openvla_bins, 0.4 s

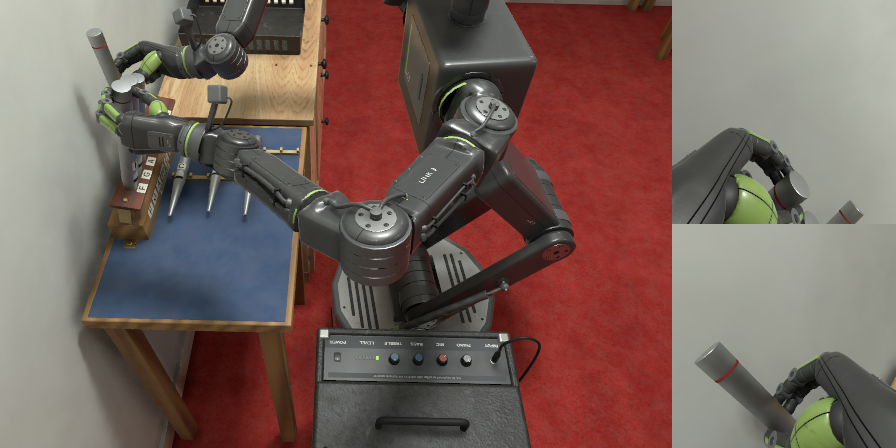R -419 -277 1026, -82 56 -5, -50 -68 54, 20, tips 15 27 124, 24 61 125, 6 62 125, -10 43 56, -22 42 51. L -352 -212 887, -58 -65 49, 80 -34 50, 24, tips 15 -27 123, 24 -66 125, 6 -67 125, -10 -40 63, -21 -40 57. Base. Camera 1717, 1 -62 -79

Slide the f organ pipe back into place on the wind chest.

129 122 120 127 128 130 13 128 128 128 128 128 128 128 128 128 128 128 128 128 128 128 121 127 127 130 132 125 25 128 128 128 128 129 128 128 128 128 128 128 125 128 128 127 128 128 128
